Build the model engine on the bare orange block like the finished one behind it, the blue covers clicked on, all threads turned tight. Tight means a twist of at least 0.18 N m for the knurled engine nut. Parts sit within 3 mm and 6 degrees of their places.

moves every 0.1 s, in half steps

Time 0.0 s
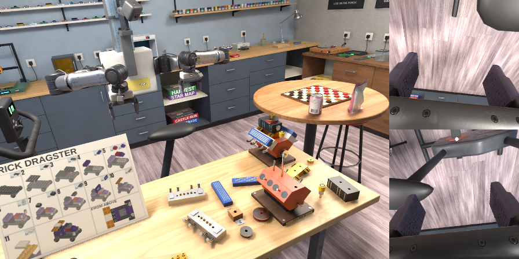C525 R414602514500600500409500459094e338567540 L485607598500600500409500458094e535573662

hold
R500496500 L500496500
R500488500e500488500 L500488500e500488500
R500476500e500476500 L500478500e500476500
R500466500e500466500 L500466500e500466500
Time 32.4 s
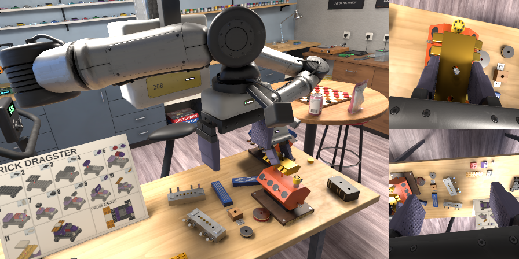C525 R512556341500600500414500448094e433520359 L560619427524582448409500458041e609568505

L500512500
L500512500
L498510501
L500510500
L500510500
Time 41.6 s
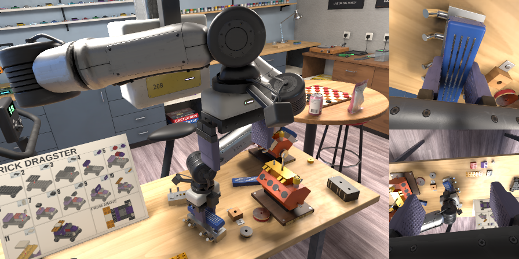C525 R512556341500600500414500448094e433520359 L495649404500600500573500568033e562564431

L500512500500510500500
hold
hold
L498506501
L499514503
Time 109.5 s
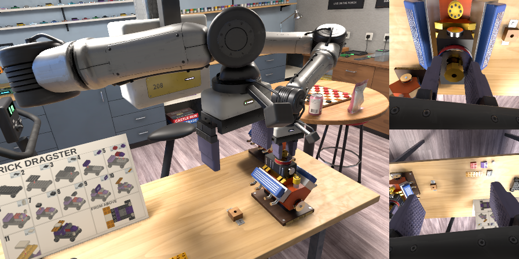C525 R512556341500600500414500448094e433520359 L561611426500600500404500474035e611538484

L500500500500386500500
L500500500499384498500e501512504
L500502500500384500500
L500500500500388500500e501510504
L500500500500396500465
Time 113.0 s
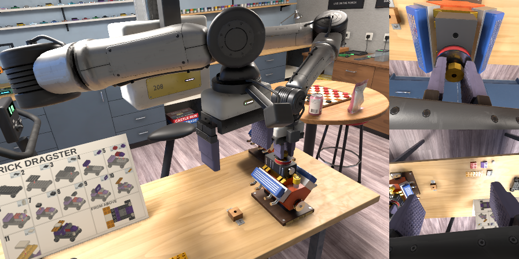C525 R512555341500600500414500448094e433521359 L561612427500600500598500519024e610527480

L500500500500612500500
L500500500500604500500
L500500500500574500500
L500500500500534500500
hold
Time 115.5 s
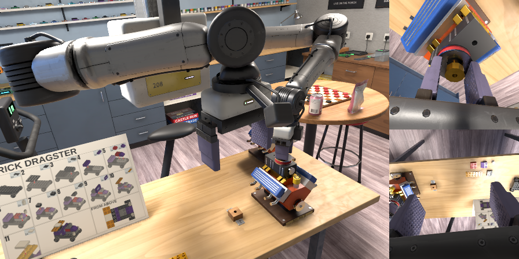C525 R512556341500600500414500448094e433520359 L561612426500600500550500587035e610530481

L501500502500406500500e501508504
L500500500500388500500
L500500500500384500500
L500498500500384500500e502510503
L500502500500388500500
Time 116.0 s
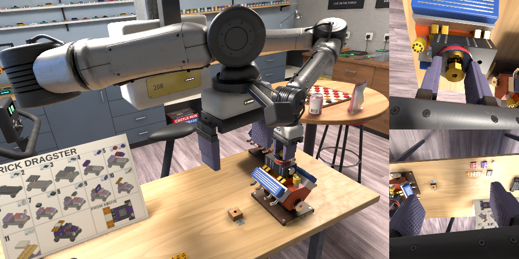C525 R512555341500600500414500448094e433520359 L561612427500600500455500589035e611533482

L500502500500410500500
L498504501500440500500
L500498500500458500500
L502498499500462500500e502498499
L500500500500462500500
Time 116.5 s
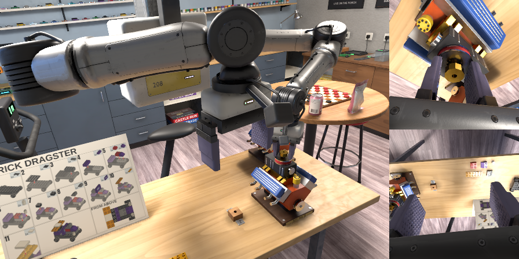C525 R512556341500600500414500448094e433520359 L561612426500600500413500549035e611535483

L500500500500462500500
L500498500500462500500
L500500500502462499500
L500500500500464500500
L500500500500464500500
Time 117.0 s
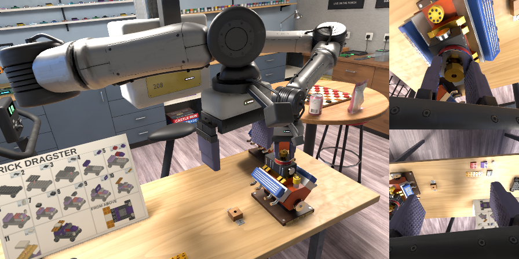C525 R512556341500600500414500448094e433520359 L561612426500600500401500515035e611536484

L500500500500462500500
L500500500500460500500e499500498
L500500500500436500500
L500500500500408500500
L500502500500416500500
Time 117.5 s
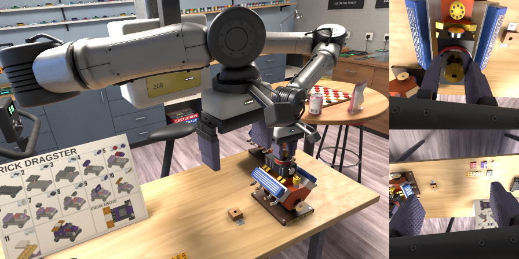C525 R512556341500600500414500448094e433520359 L561612426500600500408500460035e611538484

L500500500499440498500e501500502
L500500500499456498500
L500500500500462500500
L500500500500462500500
L500500500500460500500
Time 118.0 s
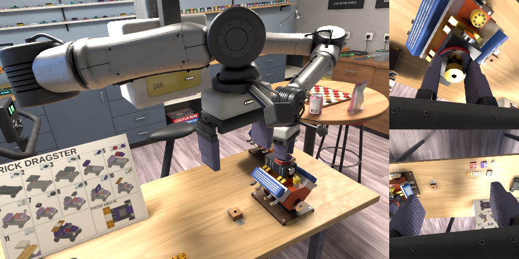C525 R512556341500600500414500448094e433520359 L561612426501600500436501423035e612539485

L500500500500438500500
L500500500500406500500e501512504
L500500500500394500500
L500500500500400500465e502510506
L500500500500434500500
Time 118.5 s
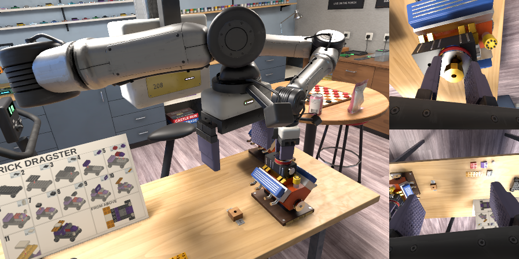C525 R512556341500600500414500448094e433520359 L561612426500600501501501400035e612542486

L500500500500474500500
hold
hold
hold
L500500500500502500500
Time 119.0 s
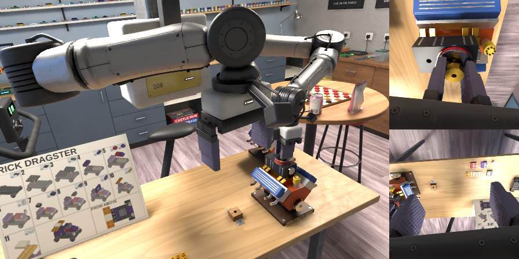C525 R512556341500600500414500448094e433520359 L561612426500600501521501402024e612543486

L500500500500530500500
L500500500500568500500e501490497
L500500500500596500500
L500500500500608500500e499486496
L500500500500590500500
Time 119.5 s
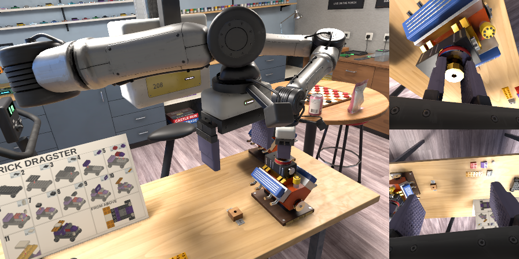C525 R512556341500600500414500448094e433520359 L561612426501600500458501409024e612541485

L500500500500560500500
L500500500500542500500
L500500500500538500500
L500500500500538500500e499492496
L500500500500538500500
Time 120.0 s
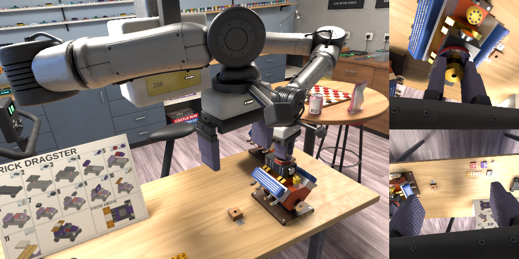C525 R512556341500600500414500448094e433520359 L561612426501600500422501437024e611539485

L500500500500538500500
L500500500500538500500
L500500500501538502500
L500500500501538502500
L500500500500538500500e499488496
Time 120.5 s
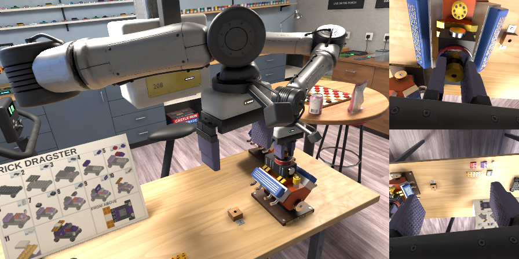C525 R512556341500600500414500448094e433520359 L561612426500600501405501469024e611538484

L500500500500538500500
L500500500500538500500
L500500500500538500500
L500500500500538500500
L500500500500538500500
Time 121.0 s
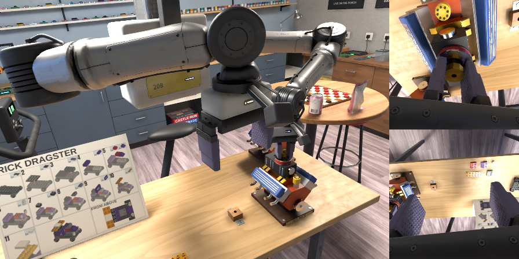C525 R512556341500600500414500448094e433520359 L561612426501600500400501505024e611536483

L500500500500538500500
L500500500500540500500
L500500500500564500500e499488496
L500500500501592502500
L500500500501584502500
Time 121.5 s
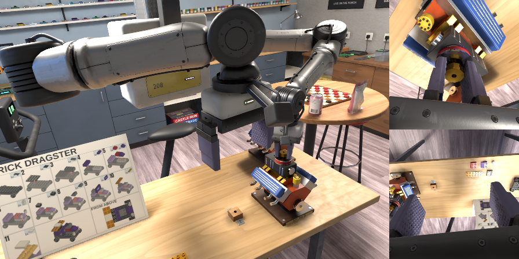C525 R512555341500600500414500448094e433520359 L561612426501600500418500557024e611534483

L500500500500558500500
L500500500500544500500
Re500502500 L500500500500540500500e499490496
L500500500500538500500
L500500500500540500500
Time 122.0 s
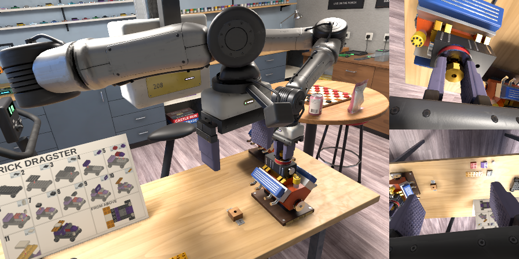C525 R512556341500600500414500448094e433520359 L561612426500600500451500587024e611533482

L500500500500564500500
L500500500500594500500e499486496
L500500500500612500500
L502500499500614500500
L500500500500588500500
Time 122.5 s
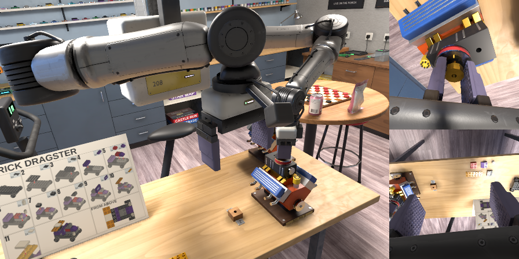C525 R512556341500600500414500448094e433519358 L561612427501600500533500594024e610530481

L502500499500558500500
L502500499500544500500
L502500499500540500500
L502500499500538500500e497490495
L502500499500540500500
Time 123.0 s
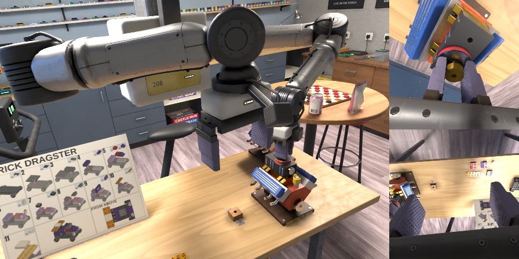C525 R512556341500600500414500448094e433520359 L561612427500600500571500570024e610529480

L500500500500564500500
L502500499500592500500
L502500499500584500500
L502500499500558500500e496490493
L502500499500542500500
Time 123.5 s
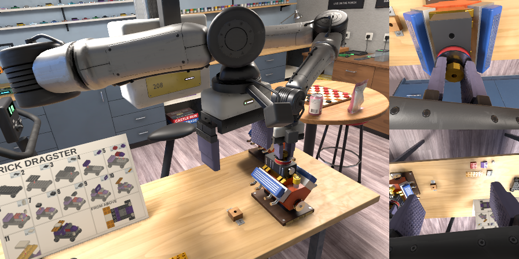C525 R512556341500600500414500448094e433520359 L561612427500600500599500513024e609527479

L500500500500538500500
L500500500500538500500
L500500500500540500500
L502500499500558500500
L502500499500580500500e494490492
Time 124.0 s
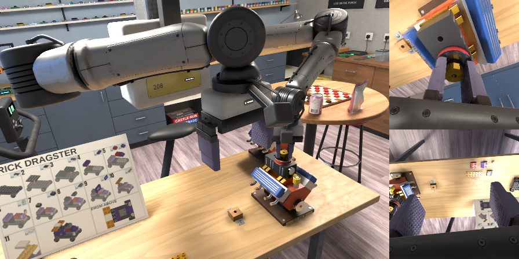C525 R512556341500600500414500448094e433521359 L561612427500600500596500471024e609526479

L502500499500562500500
L500500500500526500500
hold
hold
hold
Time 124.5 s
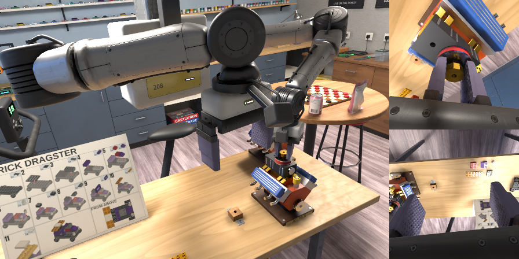C525 R512556341500600500414500448094e433521359 L561612427500600500584500446024e609524478

L500500500500500500511
hold
hold
hold
hold
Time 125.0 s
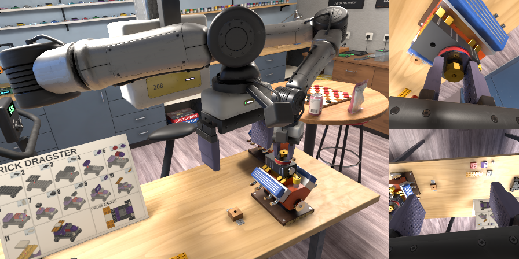C525 R512556341500600500414500448094e433521359 L561612427500600500584500446035e609524478

hold
L500500500500494500500
L500500500500460500500
L500500500500424500500
L500500500500400500500e501508502
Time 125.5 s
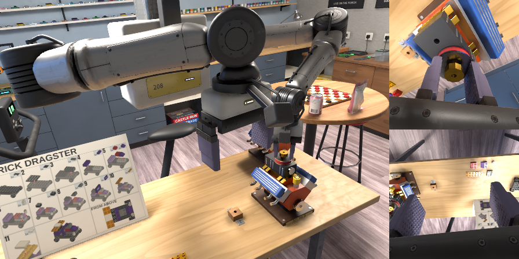C525 R512556341500600500414500448094e433521359 L561612427500600500596500472035e609526479

L500500500500388500500
L502500499500382500500
L500500500500382500500e504510507
L500500500500382500500
L501500497500382500500
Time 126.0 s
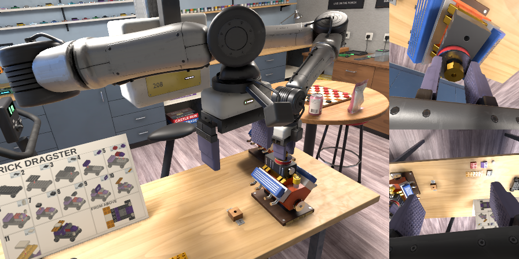C525 R512555341500600500414500448094e433520359 L561612426500600500570500572035e610528480

L500502500500382500500
L498500501500382500500e501512504
L500500500502382499500
L500500500502382499500
L500498500499382498500e504512507
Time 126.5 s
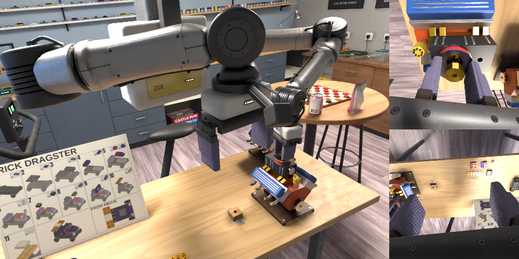C525 R512555341500600500414500448094e433521359 L561612426500600501467500594035e611533482

L500502500499382498500
L500502500500382500500e502510503
L498502501500382500500
L500498500500382500500
L502498499500382500500e503510508
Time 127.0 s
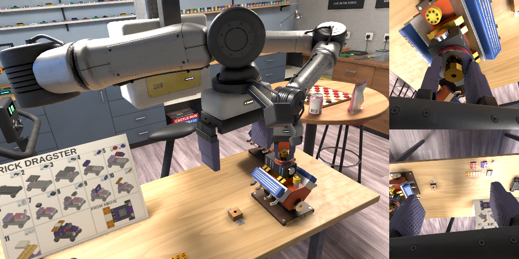C525 R512556341500600500414500448094e433520359 L561612426501600501401500513035e611537483

L500500500500382500500
L500500500499384498500
L500502500499390498500e503514508
L500500500500402500465
L500500500500440500500
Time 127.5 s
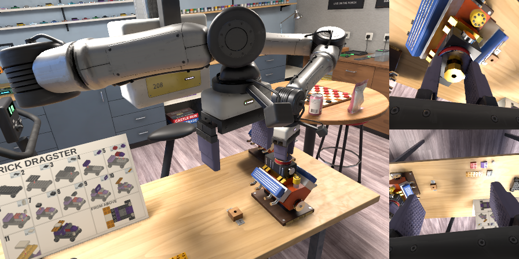C525 R512556341500600500414500448094e433520359 L561612426501600500438501421035e612540485

hold
hold
L500500500500500500500
hold
L500500500500506500500
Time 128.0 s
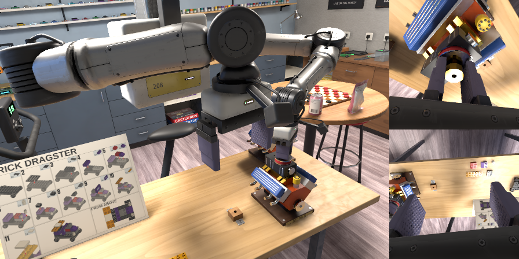C525 R512556341500600500414500448094e433520359 L561612426501600501446501416024e612541485

L500500500500540500500e499490496
L500500500500576500500
L500500500500600500500
L500500500501612502500e499486496
L500500500501618502500
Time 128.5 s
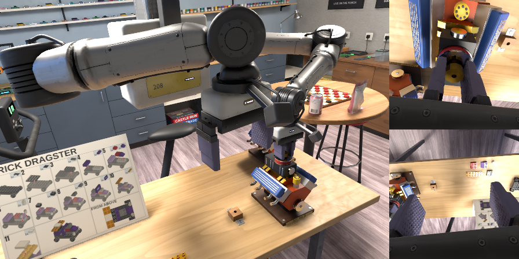C525 R512555341500600500414500448094e433520359 L561612426501600500404501471024e611538484

L500500500500618500500e500480493
L500500500500618500500
L500500500500618500500
L500500500501618502500e499484496
L500500500501618502500
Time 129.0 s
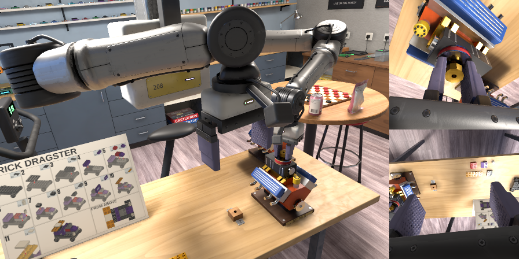C525 R512555341500600500414500448094e433520359 L560612426500600500431500573024e611534482

L502500499500618500500
L502500499500618500500e497486495
Re498502501 L502500499500618500500
L502500499500618500500
L502500499500618500500
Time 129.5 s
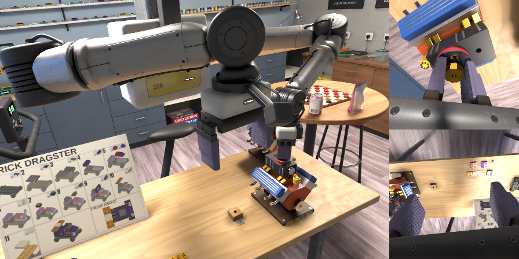C525 R512555341500600500414500448094e433520359 L560612427500600500534500594024e610530480

L502500499500618500500
L502500499500618500500
L502500499500618500500e498482494
L502500499500618500500
L501500497500618500500
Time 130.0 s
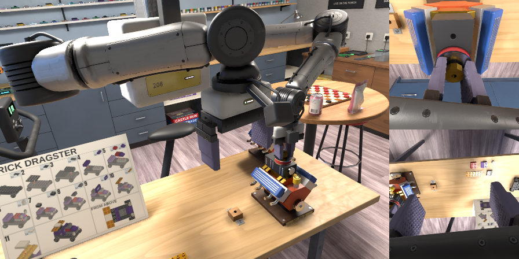C525 R512555341500600500414500448094e433519359 L561612427501600501599499511024e609526479

L501500497500610500500
L501500497498596501500e498484497
L501500497498560501500
L499500498500522500500
hold
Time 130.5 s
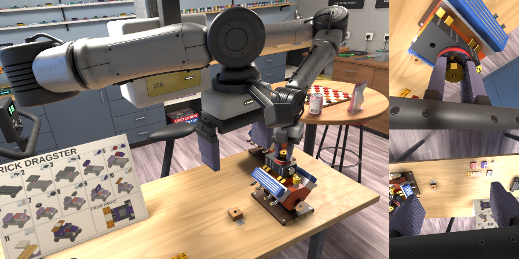C525 R512556341500600500414500448094e433520359 L561612427501600500584500446024e609524478

hold
L499500498500500500511
hold
hold
hold
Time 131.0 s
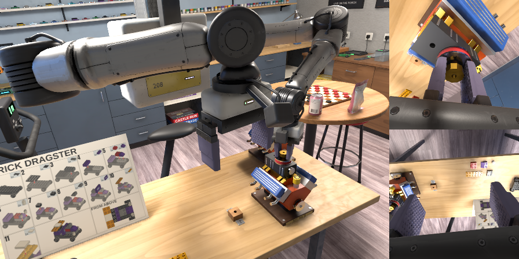C525 R512556341500600500414500448094e433520359 L561612427501600500584500445025e609524477

hold
hold
L501500502500492500500
L500500500500460500500
L500500500500424500500
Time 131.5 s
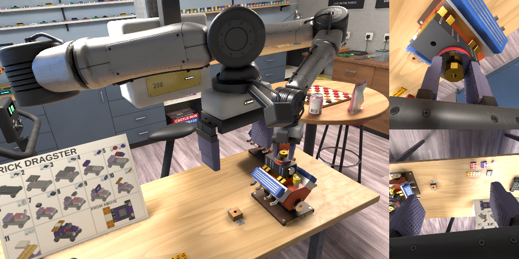C525 R512556341500600500414500448094e433520359 L561612426501600500590500456035e609525478

L500500500500398500500
L500500500500386500500e504508507
L500500500500384500500
L502500499499384498500
L500500500500382500500e503516508
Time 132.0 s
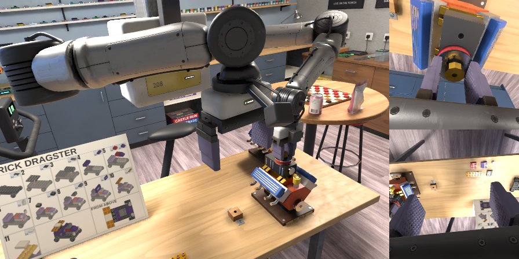C525 R512556341500600500414500448094e433520359 L561612426500600500589500545035e610528480

L498500501500380500500
L500500500500382500500e501512504
L500500500500382500500
L500498500500382500500
L500500500500382500500e504508507
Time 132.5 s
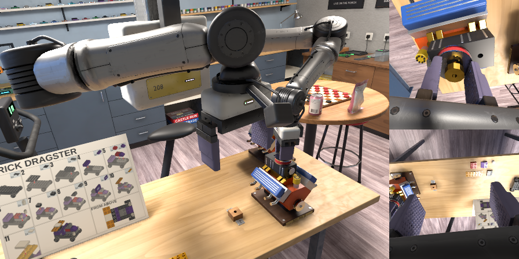C525 R512555341500600500414500448094e433521359 L561612426500600500488500599035e611532482

L500502500500382500500
L500502500500382500500
L500502500502382499500
L500498500502382499500e502510503
L500500500499382498500
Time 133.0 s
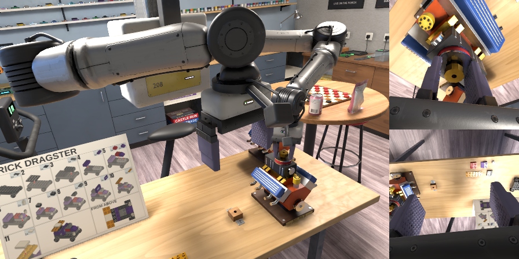C525 R512556341500600500414500448094e433520359 L561612426500600501406500534035e611536483

L501500502499382498500
L500500500500382500500e502512506
L500500500500384500500
L500500500500390500500
L500502500500402500465e502512506
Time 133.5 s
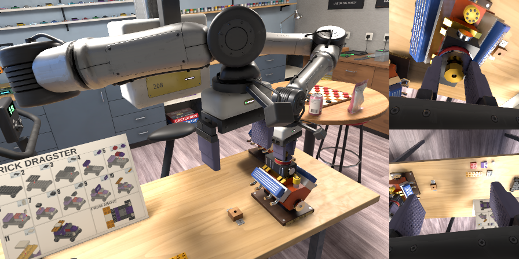C525 R512556341500600500414500448094e433520359 L561612426500600501426501433035e612540485

L500500500500442500500
L500500500499480498500
L500500500
hold
hold
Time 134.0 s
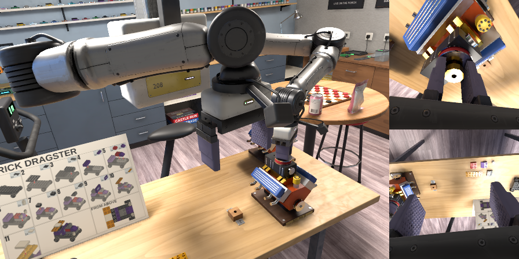C525 R512556341500600500414500448094e433520359 L561612426501600500446501416025e612540485

hold
hold
L500500500501506502500
L500500500501538502500
L500500500500572500500e499490496
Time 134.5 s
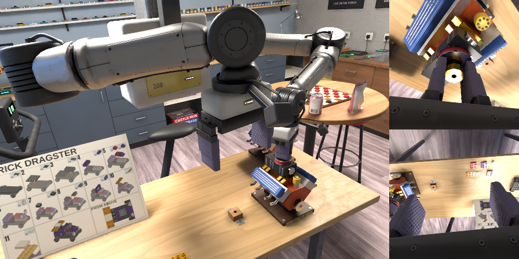C525 R512556341500600500414500448094e433520359 L561612426500600501437501423024e612540485

L500500500500596500500
L500500500500606500500e499486496
L500500500500610500500
L500500500500610500500e500480493
L500500500500612500500
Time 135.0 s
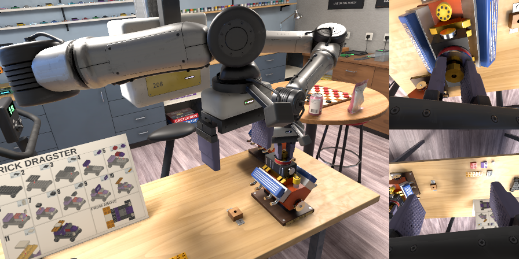C525 R512556341500600500414500448094e433520359 L561612426501600500400501509024e611536483

L500500500501612502500
L500500500501610502500
L500500500500610500500e497484492
L500500500500612500500
L502500499500612500500
